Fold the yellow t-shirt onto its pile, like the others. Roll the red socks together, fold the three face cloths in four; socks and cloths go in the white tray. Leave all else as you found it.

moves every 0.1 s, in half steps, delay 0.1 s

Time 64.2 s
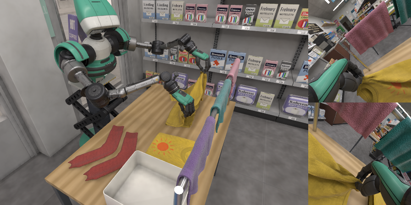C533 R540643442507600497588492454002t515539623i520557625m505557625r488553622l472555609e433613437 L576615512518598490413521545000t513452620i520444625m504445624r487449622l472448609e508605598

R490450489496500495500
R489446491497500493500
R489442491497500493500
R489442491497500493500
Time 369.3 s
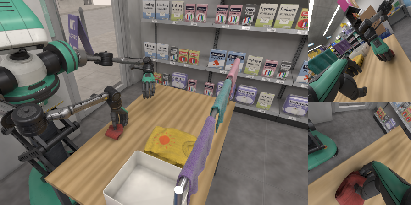C533 R448664438493591459514541590021t516532622i521565624m504571624r488567621l473569609e387604381 L488638478500591458500542591046t515484624i521423626m504423625r487423622l472420610e417611557

R499500494t500504499i500497499m500497500r500497500l499497500
Rt500504499i500497499m500497500r500497500l500497500
hold
Ri500498500
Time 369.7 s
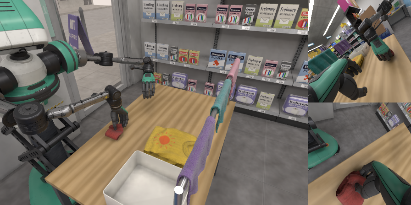C533 R448664437493589455514545588015t516535622i521563624m504568624r488564621l472566609e388603382 L488638478500591458500542591046t515484624i521423626m504423625r487423622l472420610e417611557

Rt500503499i500498500m500499500r500499500l500499500
Ri500497500m500499500r500499500l500499500
Rt500503500m500498500
Rt500503500r500499500l500499500
Rt500504500i500497500m500498500r500498500l500498500
Rt501505499m500498500
Ri500496500m500498500r500498500l500498500
Rt500505499i500495499m500497500r500498500l500498500
Rr500498500
Rt500506498r500498500l500498500
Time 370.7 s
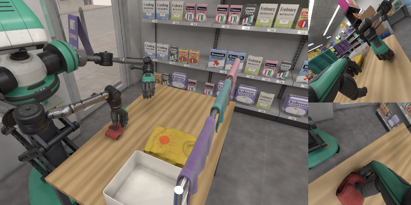C533 R448664437493589455514545588009t515537623i521560625m504563625r488559622l473561609e388603382 L488638478500591458500542591046t515484624i521423626m504423625r487423622l472420610e417611557

Rt501507498i500495499m500498500r500498500l500498500
Rr500498500
Rm500498499
Rt500507498i500494498m500498499r500498500l499499500
R498498499m500498499
R499496497
R499494497
R499488497
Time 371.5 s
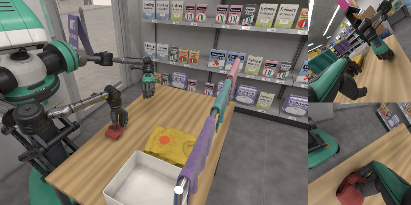C533 R448663437493589455514545588007t516538623i521559625m504561624r488556622l472558609e388603382 L488638478500591458500542591046t515484624i521423626m504423625r487423622l472420610e417611557

R498482496e500486493
R499476494503502499500
R500472493t501508498
R497470493503502499500
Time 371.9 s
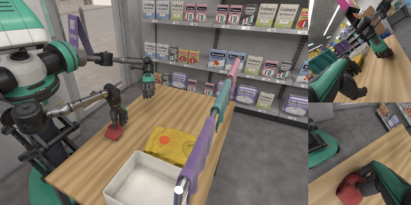C533 R447660436493589456515545588007t515538623i521559625m504561624r488556622l472558609e388601381 L488638478500591458500542591046t515484624i521423626m504423625r487423622l472420610e417611557

R497468493503502499500m500498500l500499500
R498468492
R500466493503502499500r500499500
R499468494i499494498m500497499l500499500
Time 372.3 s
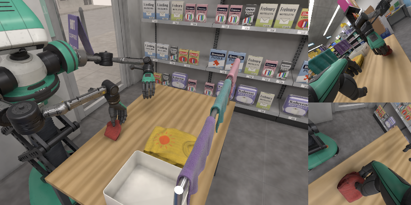C533 R447654435493590458516543589007t516538623i521559625m504561625r488556622l472558609e387599378 L488638478500591458500542591046t515484624i521423626m504423625r487423622l472420610e417611557

R497472493502502501500t500508497
R499476494502502501500
R499478494
R499484497
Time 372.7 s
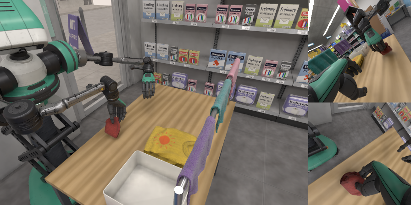C533 R447648434492591459517541589006t515538623i521559625m504560625r488555622l472557609e387597376 L488638478500591458500542591046t515484624i521423626m504423625r487423622l472420610e417611557

R499490497
hold
hold
R500498500503500499500
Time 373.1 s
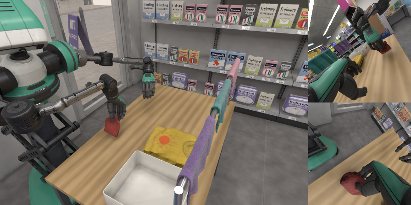C533 R447646433492591459517541589006t515538623i521559625m504560625r488555622l472557609e386596376 L488638478500591458500542591046t515484624i521423626m504423625r487423622l472420610e417611557

hold
hold
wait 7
R499496497
R500494493500502500500
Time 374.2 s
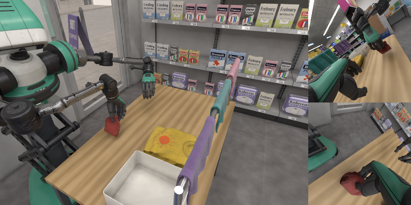C533 R447646433492592461517540590006t515538623i521559625m504560625r488555622l472557609e386597376 L488638478500591458500542591046t515484624i521423626m504423625r487423622l472420610e417611557

R500488486
R501484479500502500500
R504478472500504500500
R503476466e493482481
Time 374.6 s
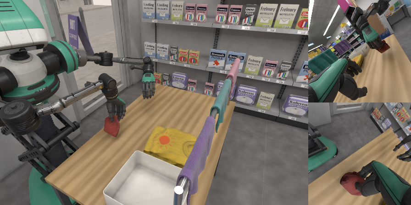C533 R447644431492592461518540590006t515538623i521559625m504560625r488555622l472557609e386596374 L488638478500591458500542591046t515484624i521423626m504423625r487423622l472420610e417611557

R503472462498504499500
R505470458498504499500
R505470456500506500500
R506470454500506500500
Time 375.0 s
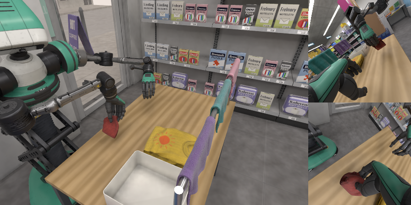C533 R448639423491591460521541589006t515538623i521559625m504560625r488555622l472557609e384593370 L488638478500591458500542591046t515484624i521423626m504423625r487423622l472420610e417611557

R506470454499506502500
R504472453499506502500
R506474454500506500500
R506476454500506500500
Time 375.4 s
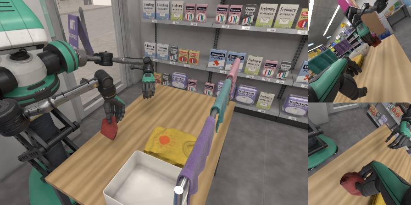C533 R449633414489591461525541588006t515538623i521559625m504560625r488555622l472557609e382590367 L488638478500591458500542591046t515484624i521423626m504423625r487423622l472420610e417611557

R507478452500506500500
R508480451500506500500
R509480442500506500500
R510480437500506500500
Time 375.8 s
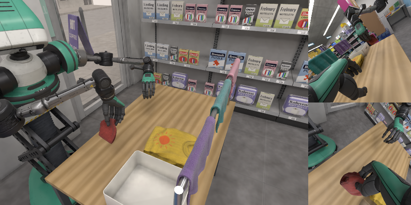C533 R451629404487591462528540587006t515538623i521559625m504560625r488555622l472557609e380589363 L488638478500591458500542591046t515484624i521423626m504423625r487423622l472420610e417611557

R513480432498508499500
R513480432498508499500e492482490
R513480432500508500500e491480492
R513482432500508500500
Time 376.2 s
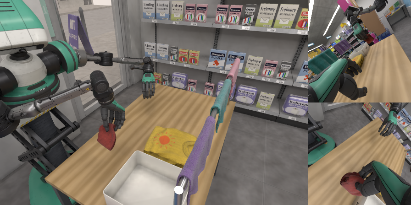C533 R453625391485591462533541585006t515538623i521559625m504560625r488555622l472557609e378586361 L488638478500591458500542591046t515484624i521423626m504423625r487423622l472420610e417611557

R512486434500508500500
R511484438498508499500
R509486449498506499500
R508488458499504502500
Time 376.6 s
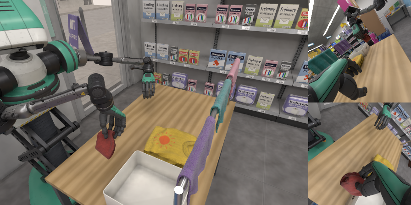C533 R455622377483592463538540583006t515538623i521559625m504560625r488555622l472557609e377584360 L488638478500591458500542591046t515484624i521423626m504423625r487423622l472420610e417611557

R505492470499504502500
R505494482
R501498491
hold
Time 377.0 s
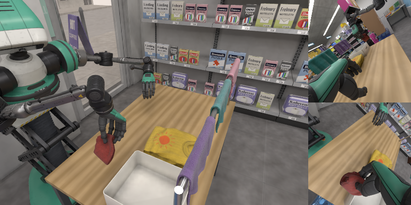C533 R457620370482591463540541582006t515538623i521559625m504560625r488555622l472557609e378582361 L488638478500591458500542591046t515484624i521423626m504423625r487423622l472420610e417611557

hold
hold
R500498500
B501500500
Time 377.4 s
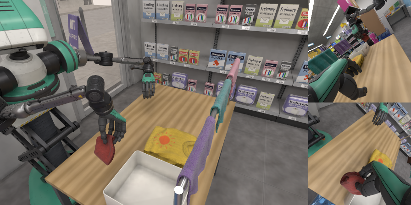C533 R457620370482591463540541582006t515538623i521559625m504560625r488555622l472557609e378582361 L488638478500591458500542591046t515484624i521423626m504423625r487423622l472420610e417611557

B506499500
B514497501
R503502499 B523496501
B529495501
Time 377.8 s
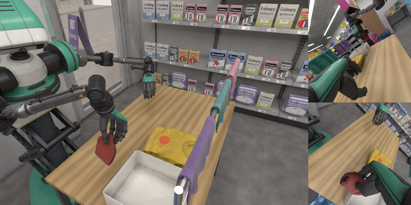C533 R459619369482591463540541582006t515538623i521559625m504560625r488555622l472557609e380582360 L490637477500590457500543590046t515484624i521423626m504423625r487423622l472420610e419611555

B533495501
B534494502
B532495502
B527495501
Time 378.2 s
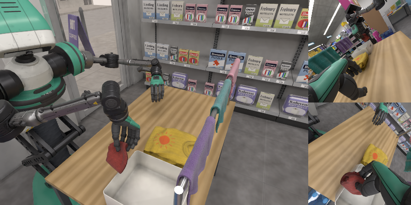C533 R471620360482591463539541582006t515538623i521559625m504560625r488555622l472557609e390582352 L501638469500591458499542591046t515484624i521423626m504423625r487423622l472420610e428611548

B521497501
R496496502501500498500 B513498500
R496496502
hold
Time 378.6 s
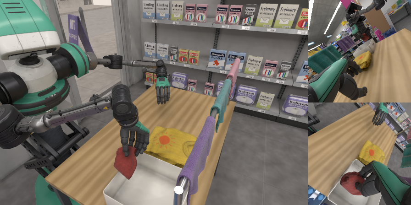C533 R478621356482591464539541583006t515538623i521559625m504560625r488555622l472557609e398582347 L508638464500591458499542591046t515484624i521423626m504423625r487423622l472420610e435611542

hold
hold
hold
hold
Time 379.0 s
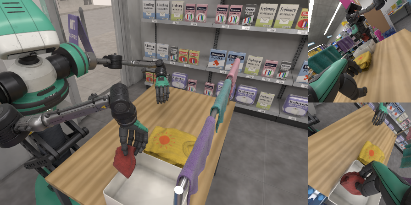C533 R477620356483591464540540582006t515538623i521559625m504560625r488555622l472557609e398582347 L507638464500591458499542591046t515484624i521423626m504423625r487423622l472420610e435611542

hold
hold
hold
hold
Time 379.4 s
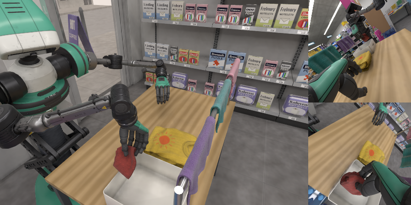C533 R477620356483591464540540582006t515538623i521559625m504560625r488555622l472557609e398582346 L507638464500591458499542591046t515484624i521423626m504423625r487423622l472420610e436611542

hold
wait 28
R501500498
R500504496
R503508492
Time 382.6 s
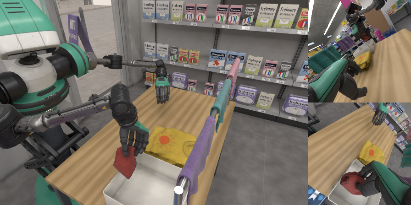C533 R477620356483591464540540582006t515538623i521559625m504560625r488555622l472557609e398582347 L507638464500591458499542591046t515484624i521423626m504423625r487423622l472420610e436611542

R503514488497502501500
R504518483
R505520482496502502500
R505522482
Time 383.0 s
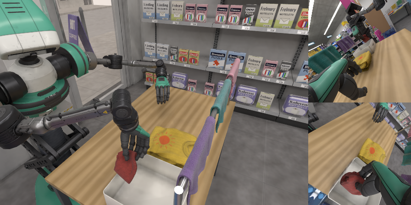C533 R478623353482591463540541582006t515538623i521559625m504560625r488555622l472557609e398583347 L507638464500591458499542591046t515484624i521423626m504423625r487423622l472420610e436611542

R503522485497502501500
R501524487497502501500
R500522488
R501524491497502501500
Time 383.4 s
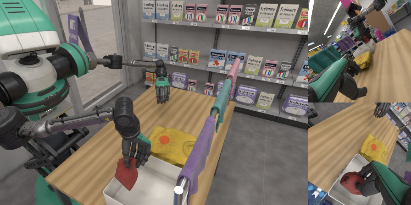C533 R478628350480590461541544580006t515538623i521559625m504560625r488555622l472557609e399585348 L507638464500591458499542591046t515484624i521423626m504423625r487423622l472420610e436611542

R498524492
R497528493
R496528495499500502500
R498530496
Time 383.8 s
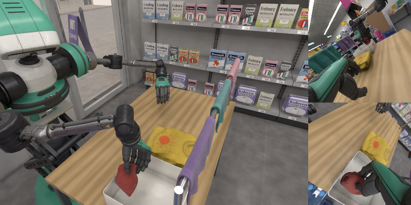C533 R478634348480590460541544580006t515538623i521559625m504560625r488555622l472557609e399587347 L507638464500591458499542591046t515484624i521423626m504423625r487423622l472420610e436611542

R499532497497502501500
R498534496497502501500
R498532496
R498532496499500502500
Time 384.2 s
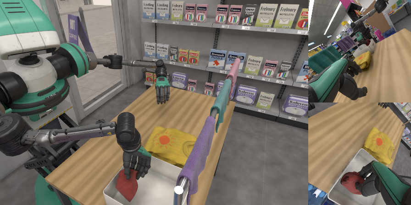C533 R478640348478589459541546578006t515538623i521559625m504560625r488555622l472557609e398590347 L507638464500591458499542591046t515484624i521423626m504423625r487423622l472420610e436611542

R499532497
R500530500
R500528500
R500528500
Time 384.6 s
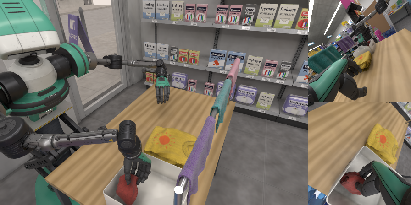C533 R477647347478588459541547578006t515538623i521559625m504560625r488555622l472557609e398593347 L507638464500591458499542591046t515484624i521423626m504423625r487423622l472420610e436611542

R501528503
R501528506e501506503
R503528507
R505528508
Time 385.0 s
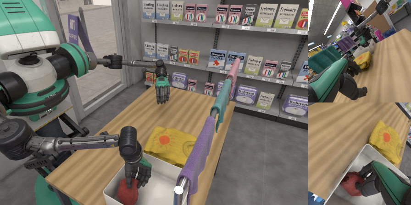C533 R478653348478588459541547578006t515538623i521559625m504560625r488555622l472557609e398596348 L507638464500591458499542591046t515484624i521423626m504423625r487423622l472420610e436611542

R503530509501500498500
R503526509
R503524509
R503522509
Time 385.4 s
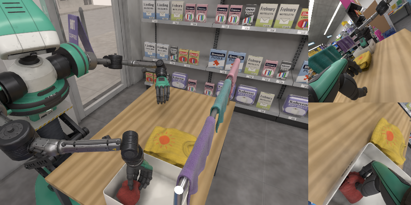C533 R479658350478589459541546579006t515538623i521559625m504560625r488555622l472557609e399598349 L507638464500591458499542591046t515484624i521423626m504423625r487423622l472420610e436611542

R505518508
R503512507
R502508504
hold
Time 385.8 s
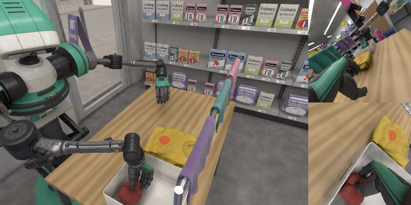C533 R479662351479589459541546579006t515538623i521559625m504560625r488555622l472557609e400600351 L507638464500591458499542591046t515484624i521423626m504423625r487423622l472420610e436611542

R500502500
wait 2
R499502502t501507498m500499500l500501500
R501502503503500499500t501501499i500498499m500501500r500504500l500504500
R502502504t500494500i500504500m500503500r500508500l500507500
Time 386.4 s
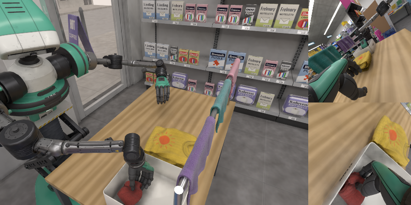C533 R479662351479589459541546579006t515538623i521559625m504560625r488555622l472557609e400600351 L507638464500591458499542591046t515484624i521423626m504423625r487423622l472420610e436611542

R502502504505500496500t500494501m500502500l500507500
R501502506509500494500t500489501i500509500m500506500r500509500l500508500
R501500503513500494500t501492501i500504500m500503500r500505500l500505500
R502498501513500494500t501489501i500506501m500506501r500507500l500507500
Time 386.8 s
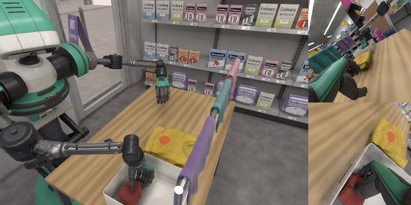C533 R480663353481591464543541581020t514529624i521565625m504565625r488565622l472566609e399601350 L507638464500591458499542591046t515484624i521423626m504423625r487423622l472420610e436611542

R502498501512500493500i500502500m500503500r500503500l500504500
R501498503512500493500t501490500i500505500m500506500r500505500l500506500
R502498504510500495500t500495500i500502500m500502500r500502500l500502500
R502500504509502497500t500493499i500506500m500505500r500506500l500505500
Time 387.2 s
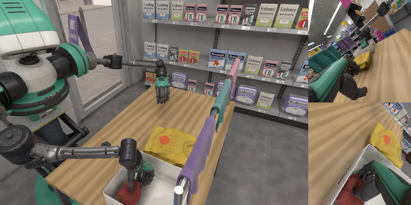C533 R481662353485595472544532584036t515519625i521570625m504570625r488570622l472573609e398602348 L507638464500591458499542591046t515484624i521423626m504423625r487423622l472420610e436611542

R501500506508500495500i500504500r500504500
R502500504508500495500t500494499i500506500m500506500r500506500l500506500
R502498504507500497500
R501500506507500497500t501495500i500505500m500505500r500505500l500505500
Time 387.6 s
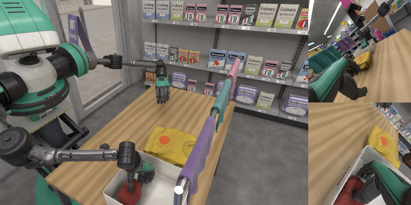C533 R481662355488597477545526585047t515513624i521575625m504575625r488576622l473578609e397603347 L507638464500591458499542591046t515484624i521423626m504423625r487423622l472420610e436611542

R501500506
R501496503
R500490500501500498500m500501500l500501500
R500484500t500501500
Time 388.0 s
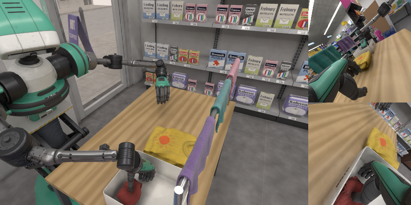C533 R482662356489597479545524586054t516509624i521579625m504579625r487580622l473582609e396604347 L507638464500591458499542591046t515484624i521423626m504423625r487423622l472420610e436611542

R500478500i500501500m500501500r500501500l500501500
R500472500t500503501
R498468499
R498466499
